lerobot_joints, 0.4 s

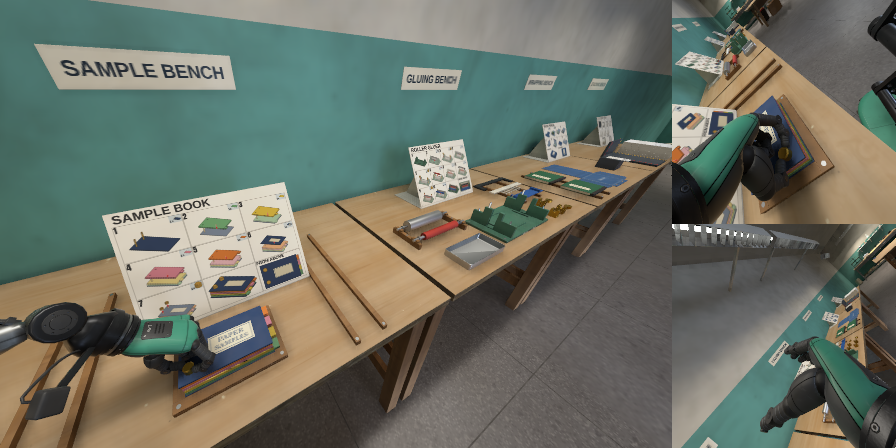R joints 45 78 66 144 81 -104 123, 202 -319 1459, 90 44 8, 41 -89 20, 96, tips 15 -12 123, 21 106 124, 4 106 125, -13 107 122, -28 104 102. L joints 81 84 -95 118 107 -44 -50, 390 244 866, 1 -1 -100, -35 94 -1, 3, tips 9 -34 107, 26 -59 108, 6 -45 69, -10 -41 62, -21 -40 56. Torso joints 262. Base. Camera 139 -9 1337, 85 -9 -53, -10 -100 1
{"right_j1.pos": 45.3, "right_j2.pos": 77.7, "right_j3.pos": 65.6, "right_j4.pos": 143.8, "right_j5.pos": 81.3, "right_j6.pos": -104.0, "right_j7.pos": 122.8, "right_grip.pos": 100, "right_thumb_x.pos": 15.0, "right_thumb_y.pos": -12.0, "right_thumb_z.pos": 123.1, "right_index_x.pos": 21.1, "right_index_y.pos": 105.6, "right_index_z.pos": 124.2, "right_middle_x.pos": 4.0, "right_middle_y.pos": 106.3, "right_middle_z.pos": 125.3, "right_ring_x.pos": -12.5, "right_ring_y.pos": 106.7, "right_ring_z.pos": 121.6, "right_little_x.pos": -28.1, "right_little_y.pos": 104.4, "right_little_z.pos": 102.2, "left_j1.pos": 80.7, "left_j2.pos": 84.2, "left_j3.pos": -95.4, "left_j4.pos": 118.3, "left_j5.pos": 107.5, "left_j6.pos": -43.6, "left_j7.pos": -49.8, "left_grip.pos": 3, "left_thumb_x.pos": 9.1, "left_thumb_y.pos": -33.6, "left_thumb_z.pos": 106.7, "left_index_x.pos": 26.3, "left_index_y.pos": -58.8, "left_index_z.pos": 108.3, "left_middle_x.pos": 6.2, "left_middle_y.pos": -44.6, "left_middle_z.pos": 69.0, "left_ring_x.pos": -9.7, "left_ring_y.pos": -41.5, "left_ring_z.pos": 62.1, "left_little_x.pos": -21.0, "left_little_y.pos": -40.2, "left_little_z.pos": 56.0, "t1.pos": 261.5, "forward.pos": 0.0, "left.pos": 0.0, "turn_left.pos": 0.0}

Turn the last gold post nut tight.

{"right_j1.pos": 45.3, "right_j2.pos": 77.8, "right_j3.pos": 65.6, "right_j4.pos": 143.7, "right_j5.pos": 81.3, "right_j6.pos": -104.0, "right_j7.pos": 122.8, "right_grip.pos": 100, "right_thumb_x.pos": 14.9, "right_thumb_y.pos": -12.0, "right_thumb_z.pos": 123.1, "right_index_x.pos": 21.1, "right_index_y.pos": 105.6, "right_index_z.pos": 124.2, "right_middle_x.pos": 3.9, "right_middle_y.pos": 106.3, "right_middle_z.pos": 125.3, "right_ring_x.pos": -12.6, "right_ring_y.pos": 106.7, "right_ring_z.pos": 121.6, "right_little_x.pos": -28.2, "right_little_y.pos": 104.3, "right_little_z.pos": 102.2, "left_j1.pos": 80.7, "left_j2.pos": 84.1, "left_j3.pos": -95.4, "left_j4.pos": 118.3, "left_j5.pos": 107.5, "left_j6.pos": -43.5, "left_j7.pos": -49.9, "left_grip.pos": 6, "left_thumb_x.pos": 4.4, "left_thumb_y.pos": -32.2, "left_thumb_z.pos": 106.0, "left_index_x.pos": 30.1, "left_index_y.pos": -61.5, "left_index_z.pos": 108.2, "left_middle_x.pos": 6.2, "left_middle_y.pos": -44.6, "left_middle_z.pos": 68.3, "left_ring_x.pos": -9.8, "left_ring_y.pos": -41.4, "left_ring_z.pos": 61.4, "left_little_x.pos": -21.3, "left_little_y.pos": -40.3, "left_little_z.pos": 55.2, "t1.pos": 261.5, "forward.pos": -0.2, "left.pos": 0.0, "turn_left.pos": 0.0}
